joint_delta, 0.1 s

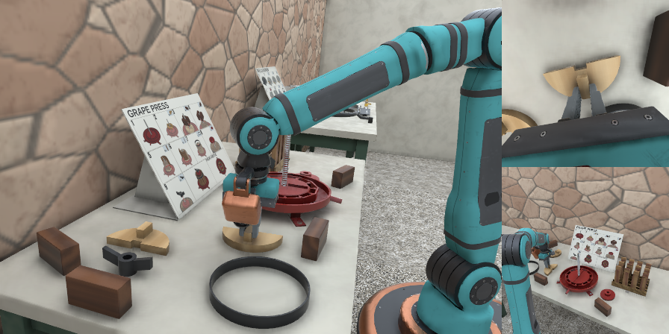R joints -25 3 113 -3 65 -63, 599 238 41, 0 -5 -100, -100 2 0, 17. Base. Camera 465 961 418, 18 -94 -30, -98 -20 5

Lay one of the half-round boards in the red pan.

R515478483501538488483
